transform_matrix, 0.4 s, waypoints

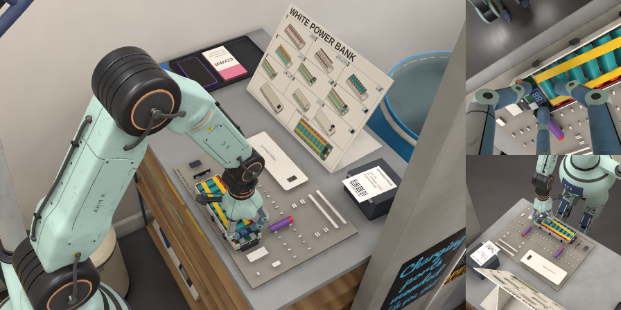R 382 55 45, 3 2 -100, 85 53 4, 38, tips 0 -27 147, 23 13 146, -24 14 147. Base. Camera 40 -531 1062, 32 59 -74, 88 -48 0
matrix: -0.528 0.849 0.032 0.382 0.849 0.528 0.020 0.055 0.000 0.037 -0.999 0.045; gripper: 0.038; thumb: 0.000 -0.027 0.147; index: 0.023 0.013 0.146; middle: -0.024 0.014 0.147
base: 0.000 0.000 0.000

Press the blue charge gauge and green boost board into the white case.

matrix: -0.529 0.848 0.032 0.382 0.849 0.528 0.020 0.056 -0.001 0.038 -0.999 0.054; thumb: 0.000 -0.026 0.147; index: 0.024 0.014 0.147; middle: -0.023 0.014 0.147
